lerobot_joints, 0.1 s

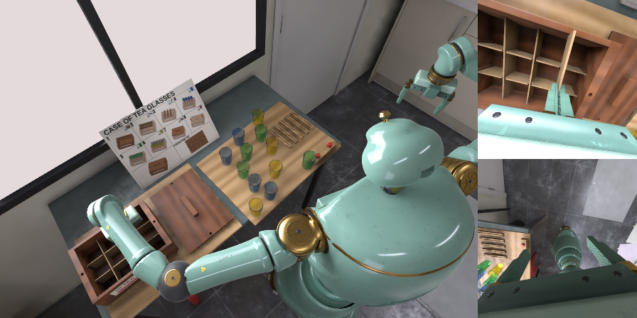R joints 143 78 -102 122 -122 145 -142, 341 -361 317, 1 0 -100, -74 -67 -1, 110. L joints 98 93 -89 69 125 -109 33, 335 701 135, 0 0 -100, 37 -93 0, 2. Torso joints 304. Base. Camera -73 417 1066, 50 -14 -85, -35 -94 -5
{"right_j1.pos": 143.4, "right_j2.pos": 77.7, "right_j3.pos": -101.6, "right_j4.pos": 121.8, "right_j5.pos": -122.0, "right_j6.pos": 145.1, "right_j7.pos": -141.9, "right_grip.pos": 100, "left_j1.pos": 97.8, "left_j2.pos": 93.5, "left_j3.pos": -89.2, "left_j4.pos": 69.0, "left_j5.pos": 125.1, "left_j6.pos": -109.2, "left_j7.pos": 32.6, "left_grip.pos": 2, "t1.pos": 303.8, "forward.pos": 0.0, "left.pos": 0.0, "turn_left.pos": 0.0}

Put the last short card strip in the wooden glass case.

{"right_j1.pos": 143.4, "right_j2.pos": 77.7, "right_j3.pos": -101.6, "right_j4.pos": 121.8, "right_j5.pos": -121.9, "right_j6.pos": 145.1, "right_j7.pos": -141.9, "right_grip.pos": 100, "left_j1.pos": 96.4, "left_j2.pos": 93.3, "left_j3.pos": -90.5, "left_j4.pos": 68.9, "left_j5.pos": 124.4, "left_j6.pos": -105.6, "left_j7.pos": 28.2, "left_grip.pos": 0, "t1.pos": 303.8, "forward.pos": 0.0, "left.pos": 0.0, "turn_left.pos": 0.0}
